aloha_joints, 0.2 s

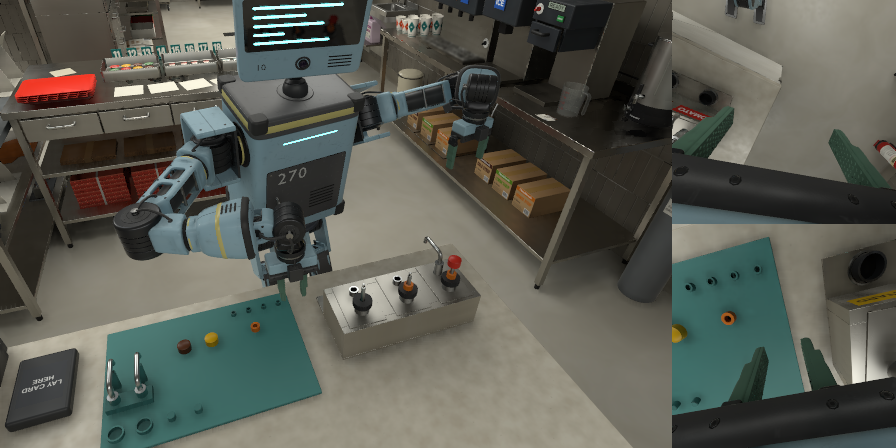R joints 97 50 -84 115 88 -94 78, 412 -223 137, 0 0 -100, 22 98 0, 39. L joints 133 75 -96 117 -71 108 -135, 341 383 297, 0 0 -100, 0 100 0, 110. Torso joints 501. Base. Camera 1089 -547 906, -67 44 -60, 54 84 2
[2.321, 1.317, -1.668, 2.049, -1.237, 1.888, -2.360, 1.00, 1.684, 0.876, -1.457, 2.016, 1.535, -1.632, 1.354, 0.35, 0.501, 0.000, 0.000, 0.000]

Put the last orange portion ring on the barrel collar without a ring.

[2.323, 1.317, -1.667, 2.050, -1.237, 1.889, -2.359, 1.00, 1.645, 1.022, -1.504, 2.100, 1.489, -1.567, 1.296, 0.35, 0.501, 0.000, 0.000, 0.000]
